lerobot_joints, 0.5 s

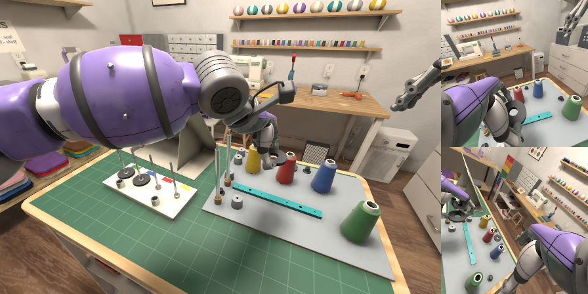R joints 70 84 14 111 89 -105 20, 402 -420 317, 0 0 -100, 100 0 0, 96, tips 15 -12 123, 21 106 124, 4 106 125, -13 107 122. L joints 132 10 -86 95 78 -57 66, 490 -196 202, -20 -34 -92, -85 53 -2, 33, tips 16 -14 110, 15 -80 111, 7 -44 63, -10 -43 57. Torso joints 309. Base. Camera 205 -17 431, 83 -16 -54, -19 -98 0
{"right_j1.pos": 70.3, "right_j2.pos": 83.7, "right_j3.pos": 14.3, "right_j4.pos": 111.0, "right_j5.pos": 88.9, "right_j6.pos": -104.9, "right_j7.pos": 20.0, "right_grip.pos": 100, "right_thumb_x.pos": 15.0, "right_thumb_y.pos": -12.1, "right_thumb_z.pos": 123.1, "right_index_x.pos": 21.1, "right_index_y.pos": 105.7, "right_index_z.pos": 124.2, "right_middle_x.pos": 4.0, "right_middle_y.pos": 106.3, "right_middle_z.pos": 125.3, "right_ring_x.pos": -12.5, "right_ring_y.pos": 106.7, "right_ring_z.pos": 121.6, "left_j1.pos": 132.4, "left_j2.pos": 10.3, "left_j3.pos": -85.5, "left_j4.pos": 94.7, "left_j5.pos": 77.7, "left_j6.pos": -56.5, "left_j7.pos": 66.2, "left_grip.pos": 34, "left_thumb_x.pos": 15.7, "left_thumb_y.pos": -14.2, "left_thumb_z.pos": 109.5, "left_index_x.pos": 15.2, "left_index_y.pos": -79.6, "left_index_z.pos": 110.7, "left_middle_x.pos": 6.7, "left_middle_y.pos": -44.0, "left_middle_z.pos": 63.4, "left_ring_x.pos": -10.3, "left_ring_y.pos": -42.6, "left_ring_z.pos": 56.5, "t1.pos": 309.2, "forward.pos": 0.0, "left.pos": 0.0, "turn_left.pos": 0.0}

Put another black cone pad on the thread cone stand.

{"right_j1.pos": 70.3, "right_j2.pos": 83.7, "right_j3.pos": 14.3, "right_j4.pos": 111.0, "right_j5.pos": 88.9, "right_j6.pos": -104.8, "right_j7.pos": 20.0, "right_grip.pos": 100, "right_thumb_x.pos": 14.9, "right_thumb_y.pos": -12.0, "right_thumb_z.pos": 123.1, "right_index_x.pos": 21.1, "right_index_y.pos": 105.6, "right_index_z.pos": 124.3, "right_middle_x.pos": 3.9, "right_middle_y.pos": 106.3, "right_middle_z.pos": 125.3, "right_ring_x.pos": -12.6, "right_ring_y.pos": 106.7, "right_ring_z.pos": 121.6, "left_j1.pos": 137.7, "left_j2.pos": 21.7, "left_j3.pos": -85.8, "left_j4.pos": 101.2, "left_j5.pos": 73.3, "left_j6.pos": -65.1, "left_j7.pos": 82.7, "left_grip.pos": 19, "left_thumb_x.pos": 15.7, "left_thumb_y.pos": -20.4, "left_thumb_z.pos": 108.7, "left_index_x.pos": 16.5, "left_index_y.pos": -72.6, "left_index_z.pos": 109.2, "left_middle_x.pos": 6.6, "left_middle_y.pos": -44.0, "left_middle_z.pos": 63.3, "left_ring_x.pos": -10.3, "left_ring_y.pos": -41.9, "left_ring_z.pos": 57.1, "t1.pos": 309.1, "forward.pos": -0.2, "left.pos": -0.1, "turn_left.pos": 0.0}
